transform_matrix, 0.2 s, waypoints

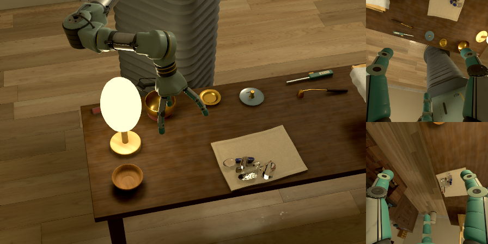R 436 -582 1073, 32 -9 -94, 7 99 -7, 142, tips 0 -82 147, 71 41 147, -71 41 147. L 453 -28 1319, 0 0 -100, 0 -100 0, 142, tips 0 82 147, 71 -41 147, -71 -41 147. Camera 993 -1454 2244, -34 55 -76, 84 54 1
right matrix: -0.946 0.074 0.317 0.436 0.048 0.995 -0.089 -0.582 -0.322 -0.069 -0.944 1.073; gripper: 0.142; thumb: 0.000 -0.082 0.147; index: 0.071 0.041 0.147; middle: -0.071 0.041 0.147
left matrix: 1.000 0.003 -0.003 0.453 0.003 -1.000 0.001 -0.028 -0.003 -0.001 -1.000 1.319; gripper: 0.142; thumb: 0.000 0.082 0.147; index: 0.071 -0.041 0.147; middle: -0.071 -0.041 0.147

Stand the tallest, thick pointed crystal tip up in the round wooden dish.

right matrix: -0.919 0.028 0.393 0.473 -0.010 0.995 -0.095 -0.555 -0.394 -0.091 -0.915 1.072
left matrix: 1.000 0.003 -0.002 0.452 0.003 -1.000 0.000 -0.027 -0.002 0.000 -1.000 1.319
